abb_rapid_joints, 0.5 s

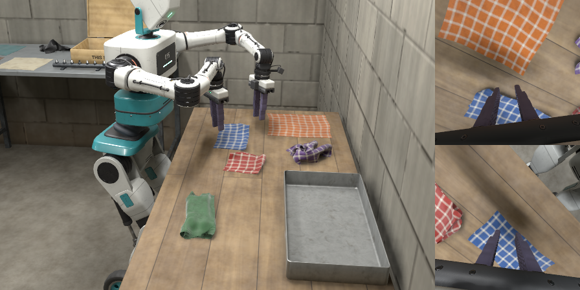R joints 87 20 -86 113 84 -91 48, 366 -14 78, 6 5 -100, -71 70 -1, 37. L joints 98 31 -101 87 100 -83 -80, 502 145 79, -4 -3 -100, 71 -71 0, 36. Torso joints 330. Base. Camera 914 -1910 876, -25 88 -41, 96 28 0
T_ROB_R: MoveAbsJ [86.6,19.8,-86.2,113.5,84.4,-91.0,48.1], vmax, fine, tool0;
T_ROB_R: g_MoveTo 36.5;
T_ROB_L: MoveAbsJ [97.9,31.3,-100.9,87.1,99.9,-83.3,-80.4], vmax, fine, tool0;
T_ROB_L: g_MoveTo 35.7;
Set_torso [329.5];
Set_base [0.0,0.0,0.0];

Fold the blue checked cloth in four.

T_ROB_R: MoveAbsJ [85.8,12.8,-87.3,112.8,79.9,-91.8,73.3], vmax, fine, tool0;
T_ROB_L: MoveAbsJ [96.9,26.1,-100.3,87.5,98.9,-83.3,-93.5], vmax, fine, tool0;
T_ROB_L: g_MoveTo 36.3;
Set_torso [328.3];
